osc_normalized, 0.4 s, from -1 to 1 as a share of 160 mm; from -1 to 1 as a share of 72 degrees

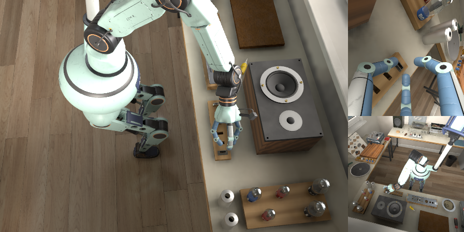R 352 -394 79, -4 -70 -72, -88 -32 36, 37, tips 0 -26 147, 23 13 147, -23 13 146. Base. Camera 135 -799 1202, 3 43 -90, 99 -11 -2

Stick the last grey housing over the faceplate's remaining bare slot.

[-0.007, -0.046, -0.044, 0.000, 0.000, 0.000, 0.48, 0.000, 0.000, 0.000, 0.000, 0.000, 0.000, 0.000, 0.000, 0.000, 0.000, 0.000, 0.000]
